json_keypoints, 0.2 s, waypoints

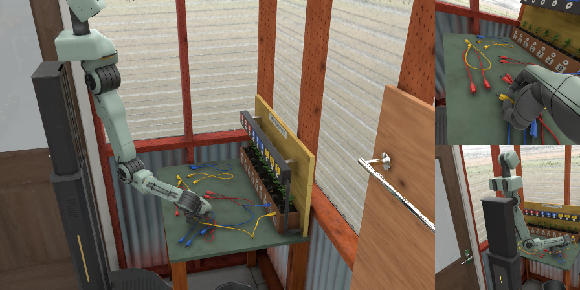R 392 -183 23, -22 26 -94, 75 66 0, 0, tips 22 43 128, 25 67 132, 8 53 76, -13 50 68. Base. Camera 235 -1622 1121, 17 88 -45, 98 -20 -2
{"arm": {"points": [419.2, -214.2, 136.0, 384.7, -189.5, 23.2, 399.8, -176.4, 23.3], "thumb": [22.3, 42.9, 128.3], "index": [24.7, 67.4, 132.1], "middle": [8.0, 53.5, 76.1], "ring": [-13.4, 50.4, 68.1]}, "base": [0.0, 0.0, 0.000]}

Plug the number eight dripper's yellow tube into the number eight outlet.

{"arm": {"points": [430.9, -215.4, 151.5, 394.1, -191.0, 39.5, 409.6, -178.4, 39.0], "thumb": [24.9, 64.9, 115.9], "index": [29.5, 44.3, 115.0], "middle": [8.0, 53.5, 75.9], "ring": [-13.4, 52.3, 67.4]}, "base": [0.1, 0.0, 0.000]}
